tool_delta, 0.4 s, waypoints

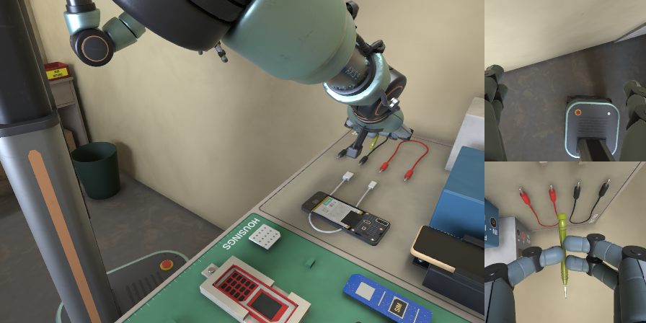R 271 273 578, 44 60 67, -80 -7 59, 0, tips 0 -10 130, 12 6 131, -12 7 131. L -97 238 1097, 31 93 20, 54 0 -84, 126, tips 0 75 145, 12 -74 147, -12 -74 147. Base. Camera 398, 0 51 86, 100 0 0

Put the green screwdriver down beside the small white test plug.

R506492503500505493500t500516491i500482485m500481482 L500500500 B500500500
